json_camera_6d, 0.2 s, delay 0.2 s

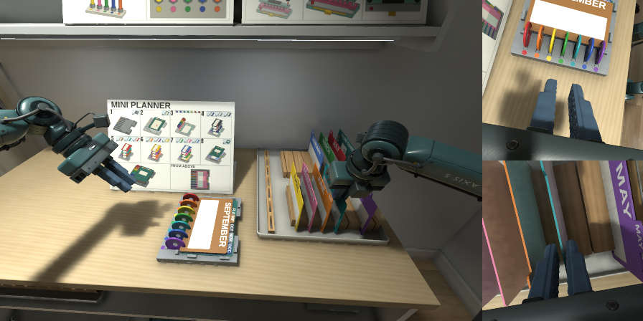R 255 89 530, 3 57 82, 100 3 -6, 10. L -271 55 494, 59 67 45, -4 58 -81, 15. Base. Head -6 35. Camera 490, 0 -82 -57
{"right": {"position": [0.255, 0.089, 0.530], "rotation": [0.057, -0.818, 0.573, 0.998, 0.031, -0.056], "gripper": 0.010}, "left": {"position": [-0.271, 0.055, 0.494], "rotation": [0.808, -0.460, -0.369, -0.039, 0.582, -0.812], "gripper": 0.015}, "base": [0.000, 0.000, 0.000], "head": [-0.105, 0.612]}

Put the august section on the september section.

{"right": {"position": [0.254, 0.089, 0.530], "rotation": [0.058, -0.818, 0.572, 0.998, 0.031, -0.056], "gripper": 0.000}, "left": {"position": [-0.272, 0.055, 0.493], "rotation": [0.808, -0.460, -0.369, -0.039, 0.582, -0.812], "gripper": 0.015}, "base": [0.000, 0.000, 0.001], "head": [-0.103, 0.612]}
